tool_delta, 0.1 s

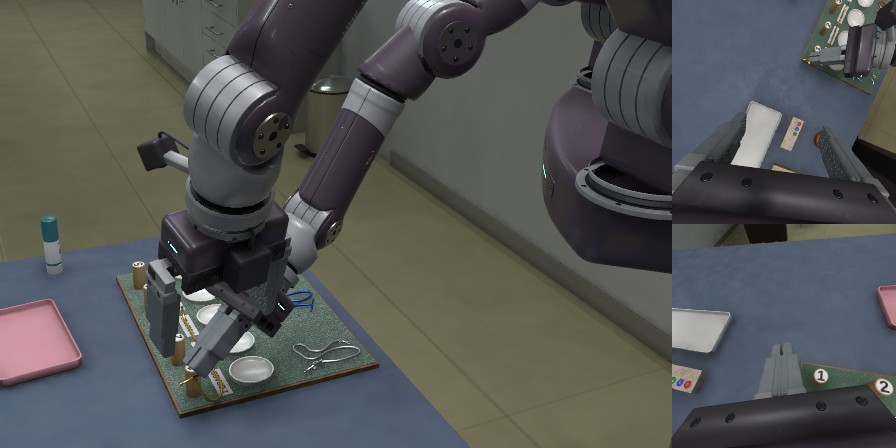R -144 566 805, -57 61 -55, -69 0 72, 2. L -97 392 629, -15 95 28, 78 -6 63, 94. Camera 645, 1 43 90, 100 -3 0

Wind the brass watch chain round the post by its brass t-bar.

R509532519501501499498 L501500500
